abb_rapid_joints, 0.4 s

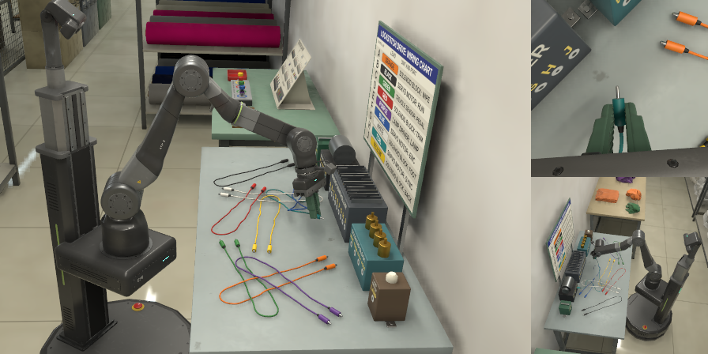R joints -33 36 77 -14 55 47, 603 232 88, 29 -4 -95, -12 -99 0, 12. Torso joints 296. Base. Camera 1137 -1179 921, -40 81 -43, 88 47 5
MoveAbsJ [-33.5,35.9,77.1,-13.8,54.5,47.4], vmax, fine, tool0;
g_MoveTo 11.6;
Set_torso [296.2];
Set_base [0.0,0.0,0.0];

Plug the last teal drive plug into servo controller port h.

MoveAbsJ [-32.5,36.7,74.3,-3.4,51.9,10.1], vmax, fine, tool0;
g_MoveTo 0.4;
Set_base [0.1,0.1,0.0];
